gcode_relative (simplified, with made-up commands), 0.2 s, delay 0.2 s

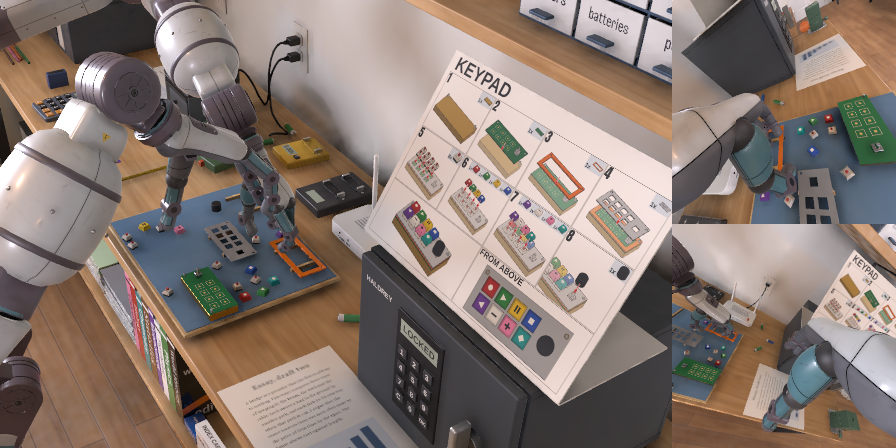R 497 -546 340, 0 0 -100, 100 0 0, 119, tips 21 -14 152, 30 130 154, 6 130 155. L 655 -303 77, -4 -1 -100, -46 89 1, 37, tips 23 -19 141, 23 -97 144, 8 -54 93. Camera 243 -1536 1018, 34 75 -57, 92 -40 1

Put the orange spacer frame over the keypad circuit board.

T1 G91 G1 X0.0 Y-0.1 Z0.0
T2 G91 G1 X13.2 Y0.5 Z0.3 A0.1 B-0.4 C16.8 S36.6
